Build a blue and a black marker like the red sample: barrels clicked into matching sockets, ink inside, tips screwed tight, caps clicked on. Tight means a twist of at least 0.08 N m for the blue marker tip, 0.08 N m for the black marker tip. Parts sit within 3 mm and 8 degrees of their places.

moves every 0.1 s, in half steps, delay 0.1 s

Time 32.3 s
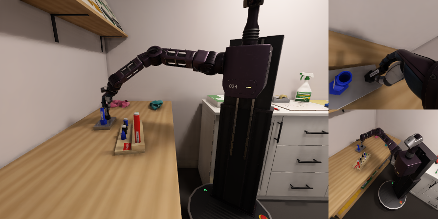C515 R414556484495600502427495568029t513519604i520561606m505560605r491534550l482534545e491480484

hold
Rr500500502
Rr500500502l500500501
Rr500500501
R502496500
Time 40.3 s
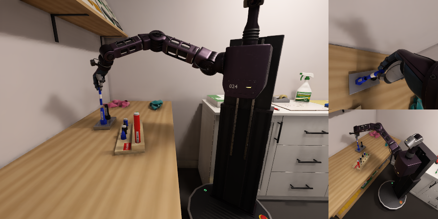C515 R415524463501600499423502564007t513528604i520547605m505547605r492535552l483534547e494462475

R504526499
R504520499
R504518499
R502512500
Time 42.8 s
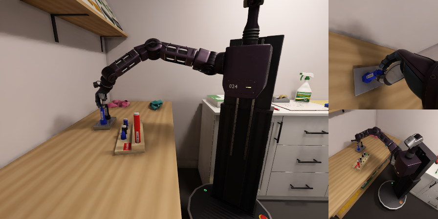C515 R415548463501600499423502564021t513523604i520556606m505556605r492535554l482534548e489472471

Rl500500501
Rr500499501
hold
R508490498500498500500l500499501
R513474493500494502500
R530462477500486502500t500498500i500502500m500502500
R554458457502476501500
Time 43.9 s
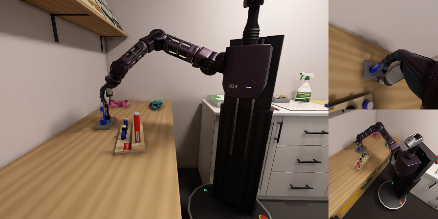C515 R429539451500600500411500545027t512520604i520559606m505559605r492534555l482533550e495460477

R592494425500464498500
R592498425500464498500
R591502424500464498500
R592508425500464498500e504486483
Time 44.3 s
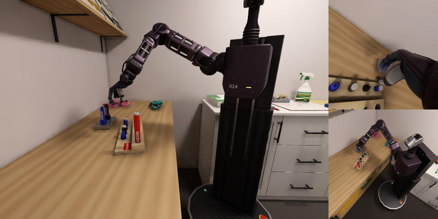C515 R446538437499600500402499522028t512519604i520560606m505559605r492534555l482533550e499453477

R590510426500464498500
R590514426500464498500
R583520432500466500500
R571524443500470500500
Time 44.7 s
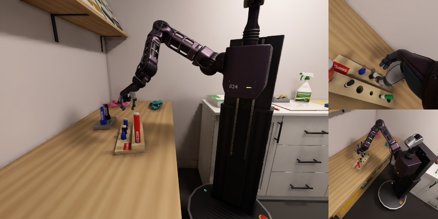C515 R463541422500600500400500498028t512519604i520560606m505559605r492534555l482533550e499451472

R554526457500478498500e487514470
R534526472498484499500e489512478
R521522483498488499500e490516490
Re495510495
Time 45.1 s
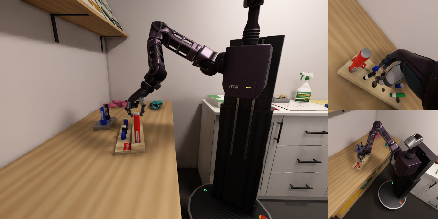C515 R473546415500600500401500484028t512519604i520560606m505559605r492534555l482533550e496453466

R504504499500498500500
hold
hold
R500510500i500499500
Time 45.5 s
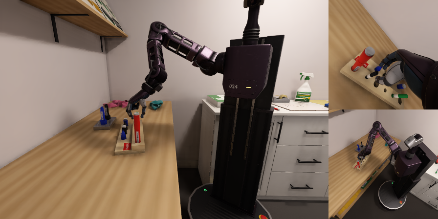C515 R473547414500600500402500482028t512519604i520560606m505559605r492534555l482533550e496454466

R498522499
R498526499t501504500i500497500m500499500r500500499l500500499
R500522498t500504500i500496500m500496500r499500500l501500500
R502516500i500497500m500498500r500500499
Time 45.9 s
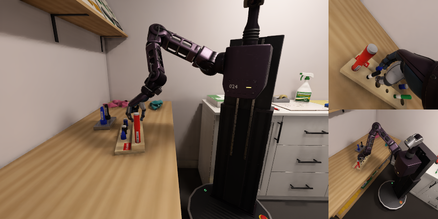C515 R472551414500600500402500482025t513521604i520558606m505559605r492534555l482533550e494457465

R504512499t500502500i500498499m500497500r500500501l500500501
R504508499t500503500i500497500m500499500r500500499l500500499
R502506500t500501500i500499500m500498500r500500501l500500501
Rt500502500i500498500r500500499l500500499
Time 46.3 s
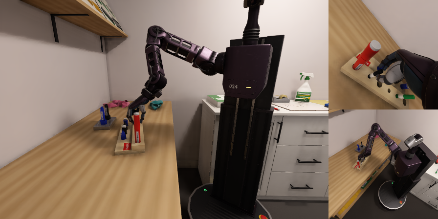C515 R473553414500600500402500482018t513524604i520554605m505556605r492534555l482533550e493459464

Rt500499500i500501500r500500501l500500501
Ri500501500
Rt500504500i500495500m500496500
Rt500504500i500495500
Rt500504500i500494500m500495500
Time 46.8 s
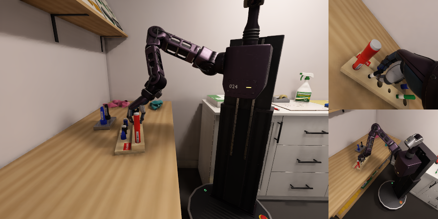C515 R473553414500600500402500482014t513526604i520552606m505553605r492534556l482533550e493459464

Rt500504500i500496500m500495500
Rt500504500
Rt500501499i500498499m500500499r500500499l500500499
Rt500502499i499498499m500500499r500500498l500500498
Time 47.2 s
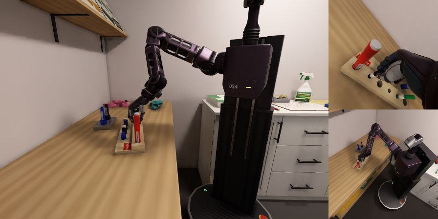C515 R473553414500600500402500482007t513529605i520549606m505548605r492534556l482533550e493459464

Rt500504499i499496499m500498500
Rm500498500r500500498l500500498
hold
Rt501504499r500501498
Rl501501499
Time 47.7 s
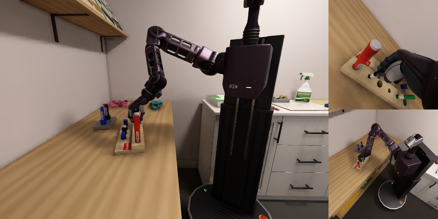C515 R473553414500600500402500482007t512528605i520547606m505548605r492534553l482533548e493459464

hold
R502496500
R504480499
R502460500502502501500
R496442507502504501500
R486434518502508501500
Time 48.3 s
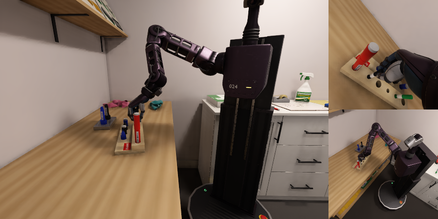C515 R473550414500600500402500482007t512528605i520548606m505548605r492534552l482534547e494457465

R467434543502516501500e535454543
R447436564502522501500e536458551
R434442577500524502500e535466555
R429448582500524500500e532474550
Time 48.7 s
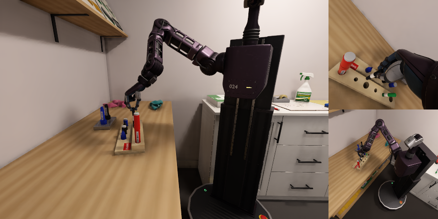C515 R467538421499600501400499491007t512529605i520548606m505548605r492534552l482534547e500448472

R427456585500526500500
R427458585502526501500
R425460585502526501500
R426462587502524501500
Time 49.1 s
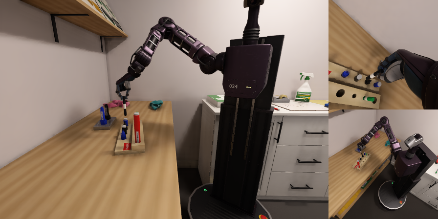C515 R452529438500600501400499508007t512529605i520548606m505548605r492534552l482534547e506444482

R424464587500526502500e506504517
R424468587500526502500e499510515
R424470587500526502500e493520512
R424472589502524501500e485530514
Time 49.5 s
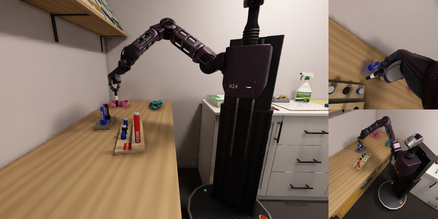C515 R437522455499600501403499525007t512529605i520548606m505548605r492534552l482534547e507445486

R424476589502524501500e478538511
R426480587500524502500e471544507
R432490579500522502500e467548499
R440496567502520501500
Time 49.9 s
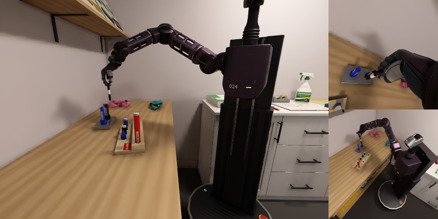C515 R423517472499600501408499540007t512529605i520548606m505548605r492534552l482534547e504452488

R458506549502516501500
R474514531500510502500
R489512515500506502500
hold
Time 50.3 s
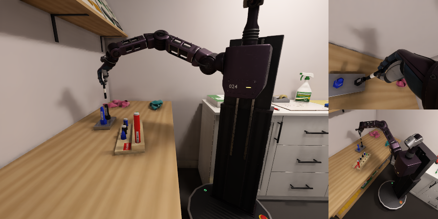C515 R413518483499600501413499550007t512529605i520548606m505548605r492534552l482534547e499459487

hold
hold
hold
R504514499498500500500
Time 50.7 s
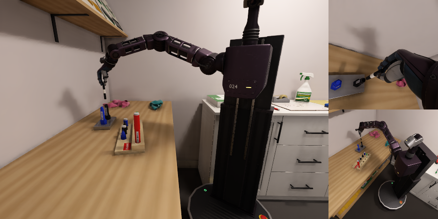C515 R413519484499600501414498551007t512529605i520548606m505548605r492534552l482534547e499460487

R504528499
R504538499498500500500
R504536499
R504532499
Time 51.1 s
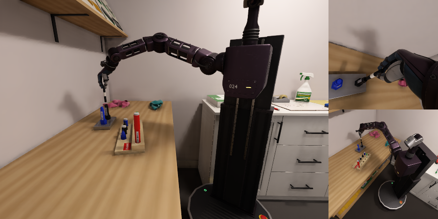C515 R413524484499600500414499551007t512529605i520548606m505548605r492534552l482534547e498462488

R504526499t502504499m500498499
R504522499
R504518499
R504512499
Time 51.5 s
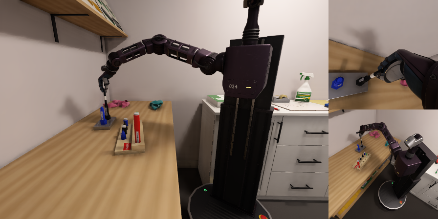C515 R413529484499600500414499551006t513528605i520548606m505547605r492534552l482534547e497464488

hold
hold
hold
R502514500
R502530500
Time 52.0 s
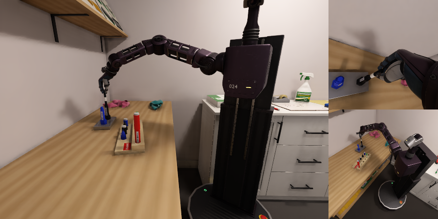C515 R413531484499600500414499551006t514528605i520548606m505547605r492534552l482534547e497465488

R502546500e490522494
R504550499e488524494
R504552499e488528494
R504550499498500500500e489530496
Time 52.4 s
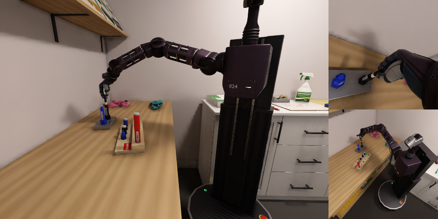C515 R413540484499600500414499551006t514528605i520548606m505547605r492534552l482534547e495468487

R504544501t500504499i500497499m500499500
R504532499t500503499i500498499
R504516499t500501500i500499500m500499500
Rt500499500i499501500m500501500
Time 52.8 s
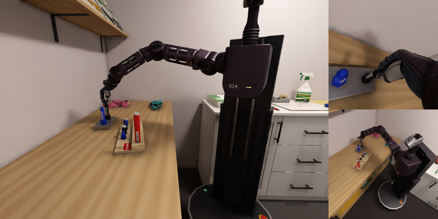C515 R413548484499600500414499551007t513528605i520548606m505547605r492534552l482534547e494473486

Rt500497500i500503500m500503500
Rt500495500i500505500m500506500
Rt500494500i500508500m500507500r500500501l500500501
Rt500497500i500506500r500500502
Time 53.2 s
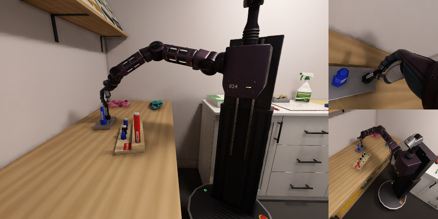C515 R413548484499600500414499551014t513525605i520552606m505551605r492534552l482534547e494473486

Ri500503499m500503500l500499502
Rr500500502l500499502
hold
Rl500500501
Rr500499501
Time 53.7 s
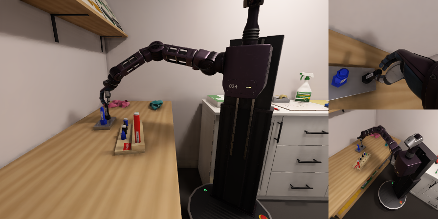C515 R413548484499600500414499551021t513522605i520556605m505555605r492534555l482533550e494473486

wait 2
R508484490500496500500i500501500m500501500
R517470478502494500500t499497500i500503500m500504500
R536464453501490498500
R554472430501486498500t500495500i500505500m500505500
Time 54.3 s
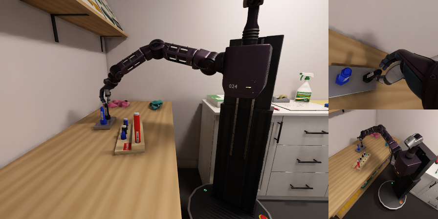C515 R415545481499600500413499548024t513521605i520558605m505558605r492533556l482533550e494471487

R564482413500484498500e516442480
R569492408500482500500t500497500i500503500m500503500
R571502406500482500500t500498500
R569508408500482498500
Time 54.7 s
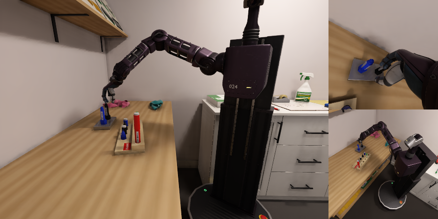C515 R427542465499600501408499539032t513517605i520562605m505562605r492533556l482533550e497459483

R561516418500486498500
R550520433500488498500e493498479
R534522453500490500500e492504481
R524522470500492500500
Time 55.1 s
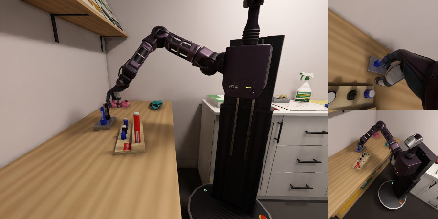C515 R437545450500600501405499530033t513516605i520562605m506562605r492533556l482533550e497456479

hold
R505506495
hold
hold
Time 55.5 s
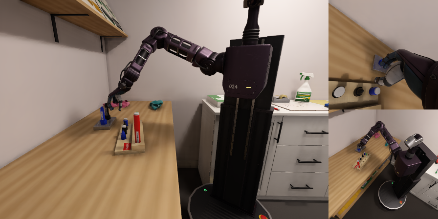C515 R439547448500600501404499527033t513516605i520562605m506562605r492533556l482533550e496457477

R502498500
B500500501
B499498502
B497496504
B496495505
B496494507
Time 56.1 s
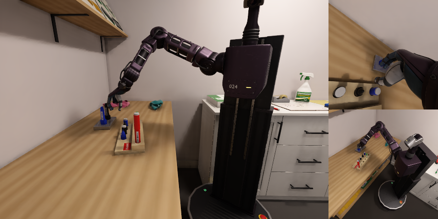C515 R439547447500600501404499527033t513516605i520562605m506562605r492533556l482533550e496457478

B495492507
B494491508
B494492508
B495493508
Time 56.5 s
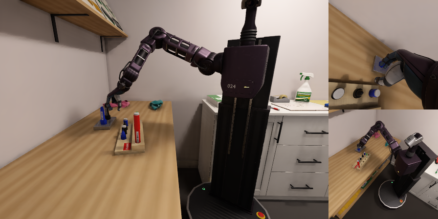C515 R438547447500600501403500525033t513516605i520562605m506562605r492533556l482533550e494457479

B496493507
B497494505
B497496503
hold
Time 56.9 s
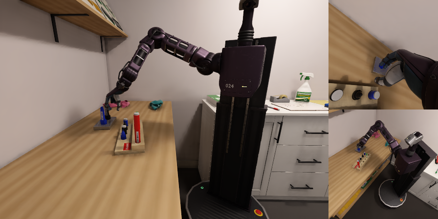C515 R437547447500600501403500523033t513516605i520562605m506562605r492533556l482533550e492457480

B500500501
hold
B500500501
B499499501
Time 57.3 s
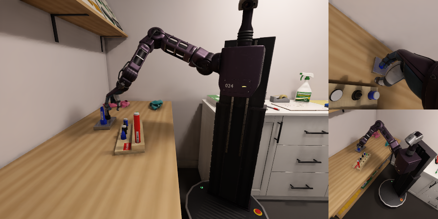C515 R437547447500600501403499523033t513516605i520562605m506562605r492533556l482533550e492457480

B499498501
B499498502
B498498502
B498498502
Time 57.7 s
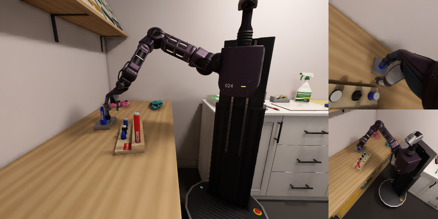C515 R436547447500600501403500522033t513516605i520562605m506562605r492533556l482533550e492457480

B498498502
B498497503
B498497503
B498497503
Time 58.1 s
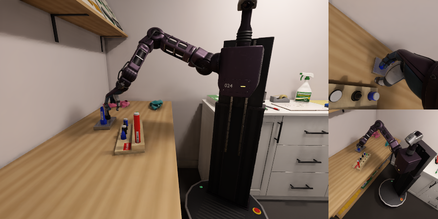C515 R436547447500600501402500522033t513516605i520562605m506562605r492533556l482533550e491457480

B498497503
B498496504
B497496504
B497496504
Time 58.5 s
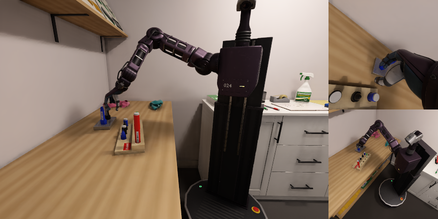C515 R435547447500600501402500521033t513516605i520562605m506562605r492533556l482533550e490457481

B497496504
B497495504
B502502497
B506507492
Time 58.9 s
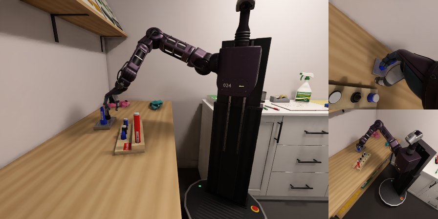C515 R435547447500600501402499520033t513516605i520562605m506562605r492533556l482533550e490457481

B506509490
hold
hold
hold
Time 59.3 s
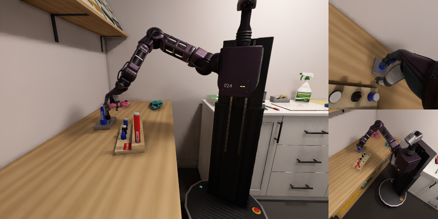C515 R436547447500600501402499522033t513516605i520562605m506562605r492533556l482533550e491457481

hold
hold
hold
hold
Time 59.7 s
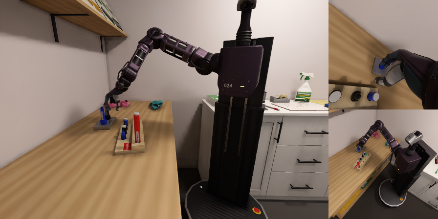C515 R436548448500600501402500522033t513516605i520562605m506562605r492533556l482533550e491457481

hold
hold
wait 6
B501501499
B502503497
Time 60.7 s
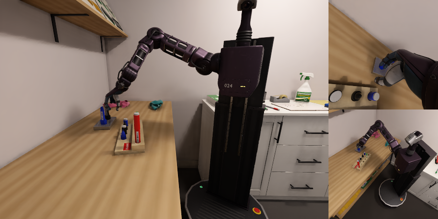C515 R436547447500600501402500522033t513516605i520562605m506562605r492533556l482533550e491457480

B503505495
B503504496
B499499501
R505502495500492500500
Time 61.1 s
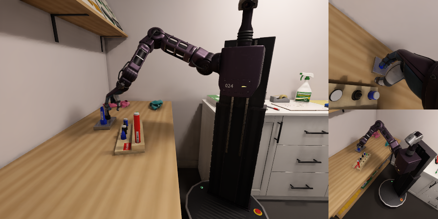C515 R437547447500600501403499523033t513516605i520562605m506562605r492533556l482533550e492457480

R510504490500484500500
R519504477500472500500
R524504464500466500500
R524506464498460500500
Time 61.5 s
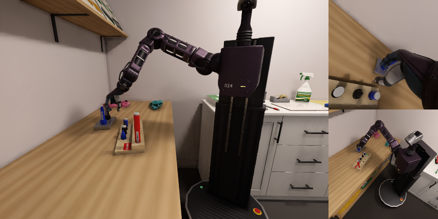C515 R438548445500600501401500513033t513516605i520562605m506562605r492533556l482533550e492457481

R525508466498460500500
R525510466500458500500
R526510463500458500500e498504499
R526508463500458498500e498504499
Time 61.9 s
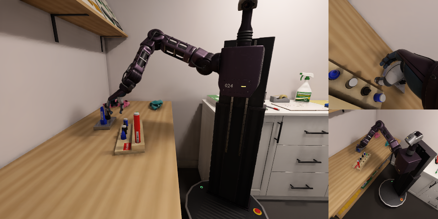C515 R442550438499600500401499486033t513516605i520562605m505562605r492533556l482533550e492459483

R526508463500458498500e498506499
R524510464500458500500e496510499
R524512464498458500500e495510497
R524512464498460500500
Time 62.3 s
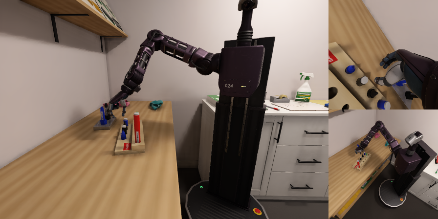C515 R447552431500600500409500459033t513516605i520562605m505562605r492533556l482533550e491460483

R525512466500460500500
R525512466500458500500
R525514466500458500500
R521516468500464500500
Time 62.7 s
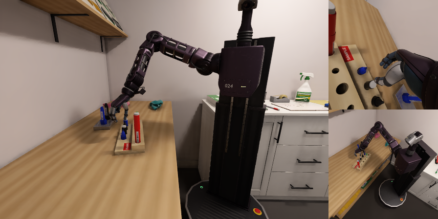C515 R451554424500600500424500435033t513516605i520562605m505562605r492533556l482533550e490461481

R518516473500468500500
R512514483498474499500
R510512490498482499500
R505506497500490500500
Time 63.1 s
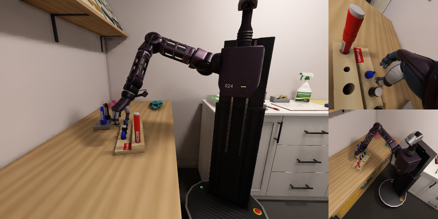C515 R455557419500600500440500420033t513516605i520562605m505562605r492533556l482533550e489464478

hold
R502500500
hold
hold
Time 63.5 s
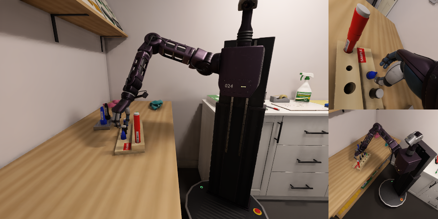C515 R455558419500600500444500417033t513516605i520562605m505562605r492533556l482533550e488464477

R500512500
R500528498
R501542498
R501544498498500500500t500502500
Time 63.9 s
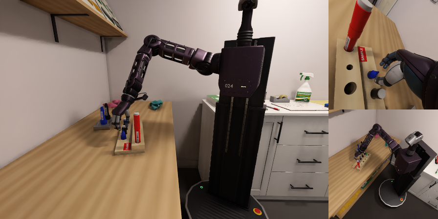C515 R455562419500600500444500417033t513516605i520562605m505562605r492533556l482533550e487467478

R502542500t500501500i500499500m500499500
R500536500t500502500i500501500m499500500
R502528500t500506499i500498500m500498500r500500499l500500499
R502522500t500501500i500499500r500501500l501500500
